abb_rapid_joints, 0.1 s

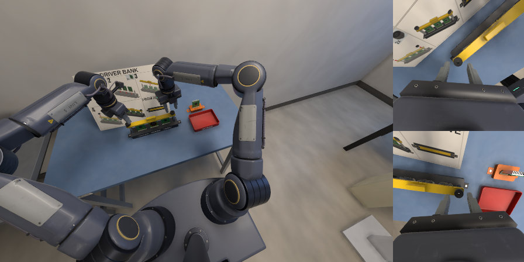R joints 5 49 46 76 128 -81 35, 544 -68 134, 6 2 -100, 21 -98 -1, 42. L joints 23 46 57 81 125 -81 -9, 545 167 140, 7 -6 -100, -73 -68 -1, 42. Torso joints 493. Base. Camera 40 -24 645, 52 -19 -83, -35 -94 0
T_ROB_R: MoveAbsJ [5.3,49.5,46.4,76.0,127.7,-80.5,34.7], vmax, fine, tool0;
T_ROB_R: g_MoveTo 41.6;
T_ROB_L: MoveAbsJ [23.5,45.8,56.9,80.5,125.2,-81.1,-8.8], vmax, fine, tool0;
T_ROB_L: g_MoveTo 42.2;
Set_torso [493.4];
Set_base [0.0,0.0,0.0];

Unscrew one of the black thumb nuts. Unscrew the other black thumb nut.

T_ROB_R: MoveAbsJ [4.6,52.2,45.3,73.5,128.5,-82.8,34.1], vmax, fine, tool0;
T_ROB_L: MoveAbsJ [21.2,48.8,55.0,78.1,123.8,-84.5,-12.7], vmax, fine, tool0;
